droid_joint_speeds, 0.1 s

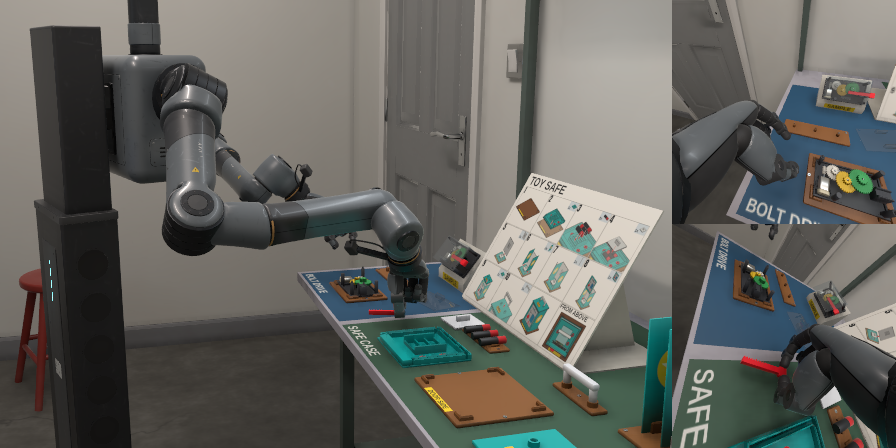R joints -29 44 19 113 76 -65 -48, 371 -459 19, 1 0 -100, 80 60 0, 2, tips 17 31 107, 25 57 109, 6 44 65, -13 41 58. L joints 52 31 -90 115 4 -71 138, 450 -128 87, 8 -56 -82, -97 -25 7, 21, tips 17 -20 124, 26 -72 125, 6 -44 74, -13 -40 66. Torso joints 637. Base. Camera -514 -1567 508, 54 82 -21, 84 -55 0

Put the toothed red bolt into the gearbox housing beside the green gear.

[0.00, 0.01, 0.01, 0.00, 0.01, -0.01, 0.01, 1.00, 0.000, 0.000, 0.000, 0.000, 0.000, 0.000, 0.000, 0.000, 0.000, -0.001, 0.009, -0.010, 0.00, 0.00, 0.00, -0.01, 0.00, 0.00, 0.00, 0.78, 0.000, 0.000, 0.000, 0.000, 0.000, 0.000, 0.000, 0.000, 0.000, 0.000, 0.000, 0.000, 0.000, 0.000, 0.000, 0.00]
